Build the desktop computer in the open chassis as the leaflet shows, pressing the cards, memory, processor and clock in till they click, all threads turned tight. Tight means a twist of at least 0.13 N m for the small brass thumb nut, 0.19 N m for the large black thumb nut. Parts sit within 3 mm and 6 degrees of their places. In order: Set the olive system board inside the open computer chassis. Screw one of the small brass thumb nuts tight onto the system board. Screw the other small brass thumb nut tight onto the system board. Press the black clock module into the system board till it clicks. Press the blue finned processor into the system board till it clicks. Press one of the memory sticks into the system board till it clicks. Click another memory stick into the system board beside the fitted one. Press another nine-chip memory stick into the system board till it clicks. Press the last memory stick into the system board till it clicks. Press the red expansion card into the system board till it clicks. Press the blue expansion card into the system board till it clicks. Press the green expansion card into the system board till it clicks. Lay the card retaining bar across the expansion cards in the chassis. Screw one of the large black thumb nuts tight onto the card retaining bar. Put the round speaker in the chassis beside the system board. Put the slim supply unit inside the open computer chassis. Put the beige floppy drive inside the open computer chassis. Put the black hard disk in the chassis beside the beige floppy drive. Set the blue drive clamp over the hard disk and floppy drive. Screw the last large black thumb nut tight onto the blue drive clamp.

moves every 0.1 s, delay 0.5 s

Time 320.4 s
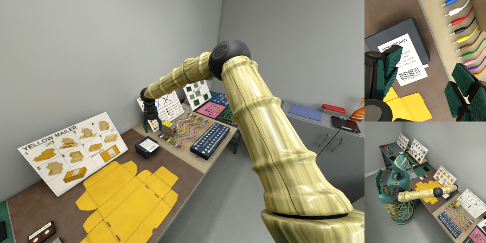C536 R451636421500600500596500528074e533522354 E490535

R515507534501485500500
R509503522501490500500
R505501513502494500500
R502500506502497500500
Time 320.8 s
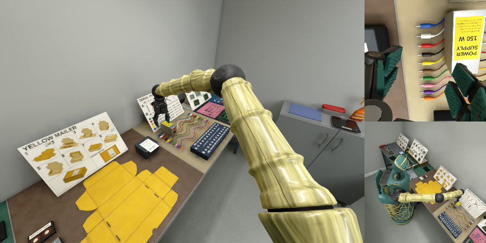C536 R462640446500600499580500560074e537541362 E490535

hold
R499500500500500500500
hold
hold
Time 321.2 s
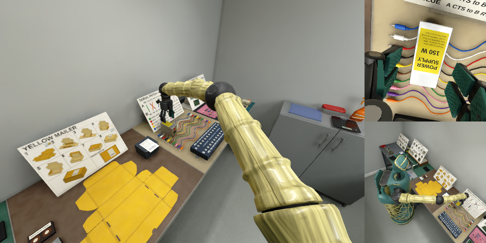C536 R469644461500600499564501577074e534555365 E490535

hold
hold
R500503500500499500500
R500508499500498500500
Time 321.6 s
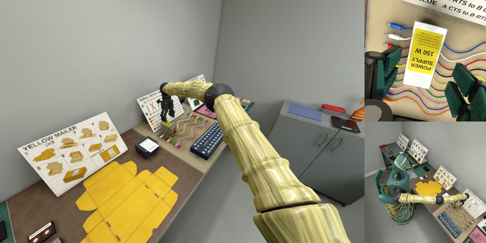C536 R469644463500600500562500578074e533556365 E490535

R499515498500497500500
R499518498500497500500
R499517498500497500500
R500514499
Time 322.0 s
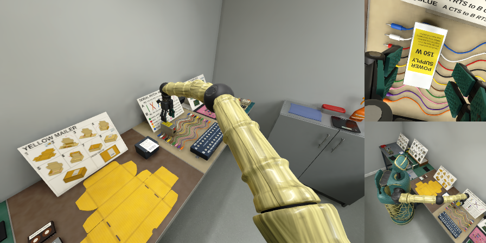C536 R469644463500600500562500579074e533556365 E490535

R500513499
R500514500
R500514500
R500513500
